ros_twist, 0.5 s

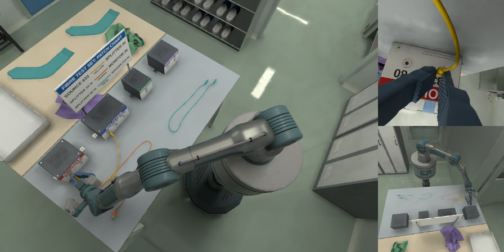R 671 499 62, 86 -4 -51, 9 99 7, 10. Base. Camera 202 390 1082, 13 -37 -92, -86 -50 8

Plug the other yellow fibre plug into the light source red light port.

twist: {linear: {x: -0.002, y: 0.012, z: 0.033}, angular: {x: -0.12, y: 0.03, z: 0.18}}
gripper: {position: 0.006}
cmd_vel: {linear: {x: 0.000, y: 0.000}, angular: {z: 0.000}}
